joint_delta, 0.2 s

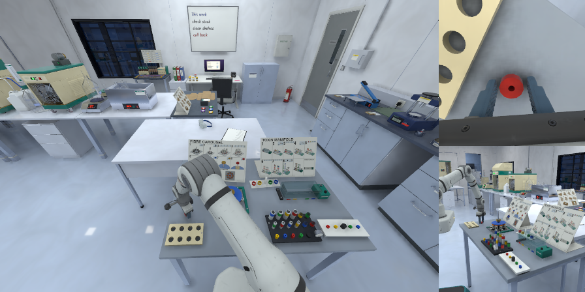R joints -56 61 88 0 31 -88, 390 487 17, 0 0 -100, 60 80 -1, 41. Torso joints 592. Base. Camera 7 175 857, 77 22 -60, 28 -96 0

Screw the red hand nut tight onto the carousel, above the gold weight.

R500501499500501500477 B500500500
